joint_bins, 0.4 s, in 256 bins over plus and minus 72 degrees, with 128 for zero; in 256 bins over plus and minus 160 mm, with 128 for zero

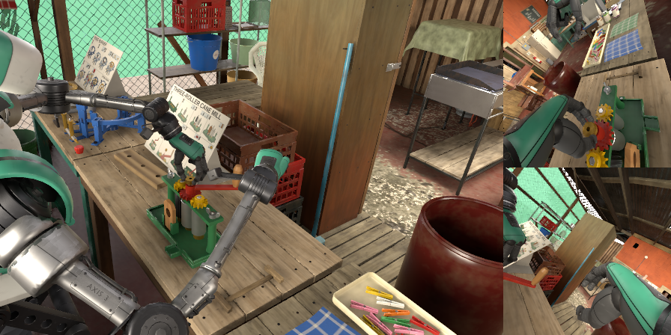R joints 38 46 -20 102 77 -44 -18, 599 -177 312, 47 39 -79, 61 50 61, 36, tips 15 21 124, 23 72 126, 7 72 125, -10 40 66, -21 39 60. L joints 81 45 -79 102 77 -56 6, 515 59 205, 2 0 -100, -63 78 -1, 21, tips 15 -27 124, 24 -63 125, 6 -65 126, -10 -43 56, -22 -42 51. Torso joints 308. Base. Camera -6 -839 840, 56 67 -49, 79 -61 8

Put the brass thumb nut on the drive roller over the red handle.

128 128 128 128 128 128 128 96 128 128 128 128 128 128 128 128 128 128 128 128 128 128 128 124 110 139 89 175 94 24 18 128 128 128 128 128 128 128 128 128 128 128 128 128 128 128 128 128 128 128
